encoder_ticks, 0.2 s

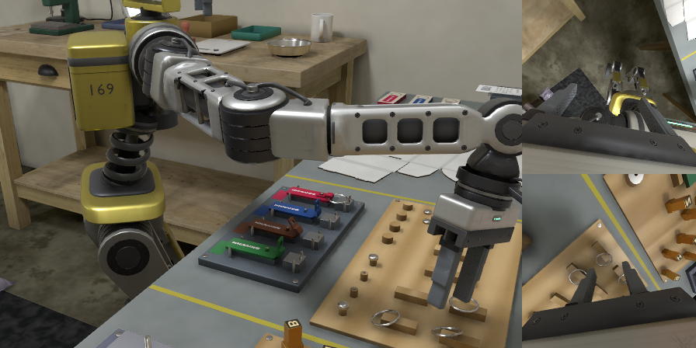R joints 80 80 -74 56 -107 105 -140, 319 -672 60, -25 -10 -96, -89 -37 27, 47. L joints 13 129 44 128 -23 100 -124, 180 214 303, 0 0 -100, 0 -100 0, 110. Torso joints 426. Base. Camera -52 -1162 457, 24 89 -39, 96 -26 0
2957,2961,1211,2681,836,3242,459,47,2202,3519,2547,3502,1789,3181,641,110,426,0,0,2048

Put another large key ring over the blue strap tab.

2952,2957,1180,2672,851,3207,460,47,2201,3519,2547,3502,1788,3181,642,110,425,0,0,2048
